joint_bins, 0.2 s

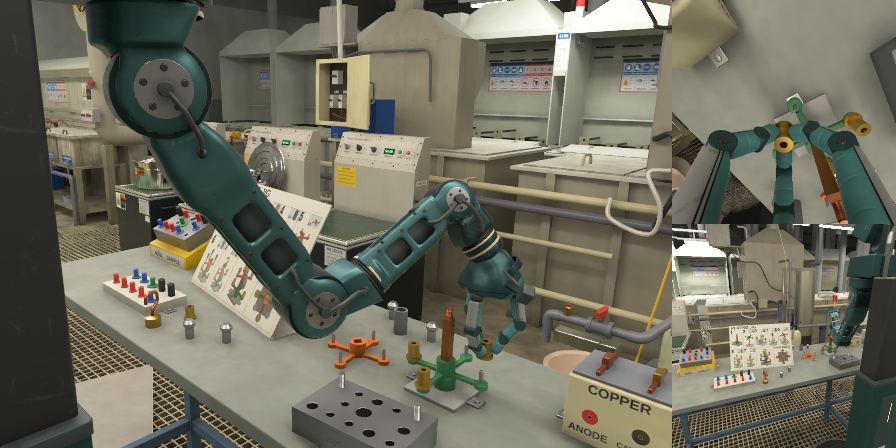R joints 19 28 97 -24 -91 -148, 521 -199 97, 1 0 -100, -52 86 -1, 13, tips 0 -15 152, 13 8 151, -13 7 151. Torso joints 718. Base. Camera -225 -583 491, 70 68 -24, 70 -71 1

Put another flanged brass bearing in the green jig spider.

134 122 138 127 123 129 0 128 128 128 128 128 128 128 128 128 128 128 128 128
